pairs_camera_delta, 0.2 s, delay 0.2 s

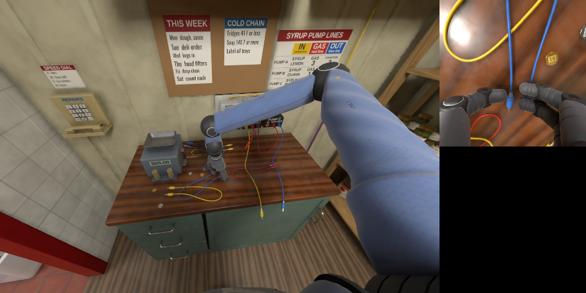R -8 162 850, 6 65 76, -63 -56 53, 21, tips 0 -22 158, 15 21 160, -15 21 160. Base. Camera 1603, 0 -76 -65

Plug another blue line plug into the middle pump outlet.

position x=+2 y=+0 z=+3 rotation rx=+0.0 ry=+0.5 rz=+0.5 grip=+1 thumb thumb_x=+0 thumb_y=+0 thumb_z=+0 index index_x=+0 index_y=+0 index_z=+0 middle middle_x=+0 middle_y=+0 middle_z=+0 | base forward=+0 left=+0 turn_left=+0.0
